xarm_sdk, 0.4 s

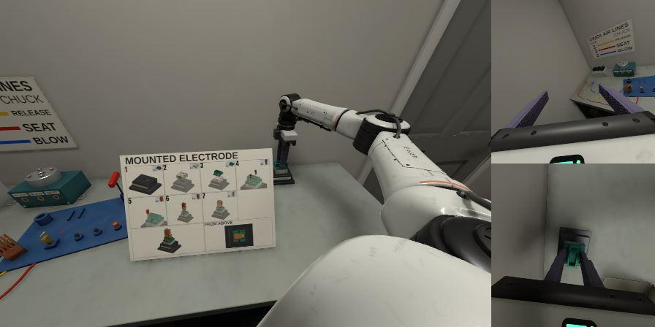R 484 -583 968, 0 0 -100, -81 58 0, 35. L 398 491 1341, 94 21 -27, 11 -93 -34, 128. Base. Head -42 34. Camera 136 -59 1375, 62 -55 -56, -67 -74 0
right.set_servo_cartesian([483.9, -583.2, 968.1, -180.0, 0.2, -125.7])
right.set_gripper_position(235)
left.set_servo_cartesian([398.4, 491.3, 1341.4, -127.9, -64.4, -42.5])
left.set_gripper_position(850)
base.move(0.0, 0.0, 0.0)
head.move(-41.9, 34.0)

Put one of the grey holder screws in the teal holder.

right.set_servo_cartesian([484.5, -582.7, 1023.8, -180.0, 0.4, -125.8])
left.set_servo_cartesian([398.3, 491.4, 1341.5, -127.9, -64.4, -42.5])
base.move(0.0, 0.1, 0.0)
head.move(-41.8, 34.0)
